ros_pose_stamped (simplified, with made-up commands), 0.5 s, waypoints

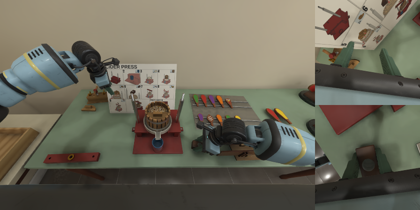R 379 -198 18, 11 35 -93, 95 -30 0, 35. L 622 252 192, 29 -1 -96, -89 -37 -26, 58. Base. Head 0 48. Camera 174 0 550, 67 0 -74, 0 -100 0
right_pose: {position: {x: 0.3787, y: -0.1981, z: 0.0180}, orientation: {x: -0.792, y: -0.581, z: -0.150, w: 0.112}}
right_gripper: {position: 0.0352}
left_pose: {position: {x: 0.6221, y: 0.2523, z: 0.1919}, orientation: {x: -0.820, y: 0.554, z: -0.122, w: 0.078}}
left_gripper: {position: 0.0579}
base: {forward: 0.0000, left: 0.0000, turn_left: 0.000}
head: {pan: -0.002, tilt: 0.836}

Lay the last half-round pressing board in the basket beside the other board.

right_pose: {position: {x: 0.3788, y: -0.1980, z: 0.0180}, orientation: {x: -0.793, y: -0.580, z: -0.150, w: 0.111}}
right_gripper: {position: 0.0253}
left_pose: {position: {x: 0.6115, y: 0.3645, z: 0.1365}, orientation: {x: -0.944, y: 0.267, z: -0.187, w: 0.047}}
base: {forward: -0.0001, left: -0.0005, turn_left: -0.001}
